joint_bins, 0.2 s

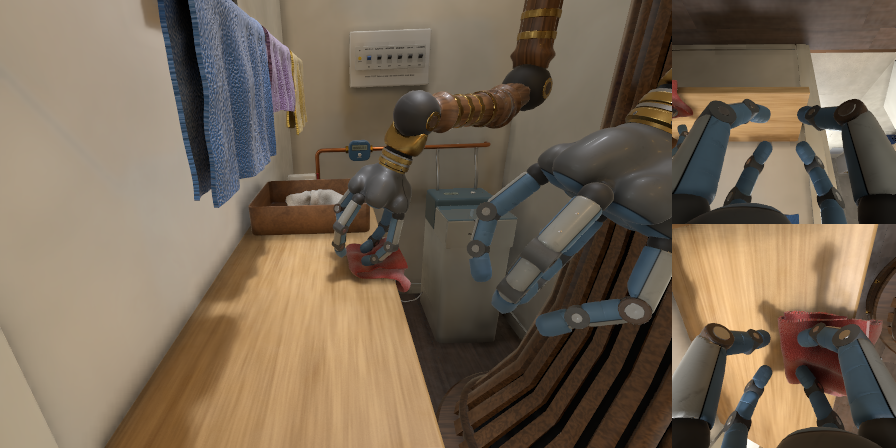R joints -62 -8 22 98 -13 -73 -93, 515 -2 901, 40 -1 -92, -65 70 -29, 56, tips 0 -38 179, 38 0 179, 0 38 179, -38 0 179. L joints -56 -59 24 132 -3 -52 4, 358 330 1003, 53 0 -85, -60 70 -37, 55, tips 0 38 179, 38 0 179, 0 -38 179, -38 0 179. Torso joints 667. Base. Camera 534 632 1202, 3 -93 -36, -100 -2 -3

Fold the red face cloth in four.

128 128 128 128 128 128 128 77 128 128 128 128 128 128 128 128 128 128 128 128 128 128 128 128 128 128 128 73 128 128 128 128 128 128 128 128 128 128 128 128 128 128 128 128
